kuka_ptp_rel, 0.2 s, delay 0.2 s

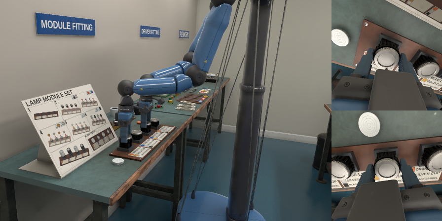R joints -47 27 52 0 -79 53, 422 150 866, 0 0 -100, -11 -99 0, 59. L joints 23 10 76 0 -87 -21, 464 380 867, 0 0 -100, 3 -100 0, 58. Torso joints 832. Base. Camera 134 1548 1314, 13 -96 -25, -99 -14 4

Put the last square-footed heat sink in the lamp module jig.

R: PTP_REL {A1 0.04, A2 0.40, A3 -1.21, A4 0.03, A5 0.72, A6 -0.04}
R: GRIP(73.7)
L: PTP_REL {A1 -0.04, A2 0.23, A3 -1.03, A4 0.10, A5 0.70, A6 -0.06}
L: GRIP(74.2)
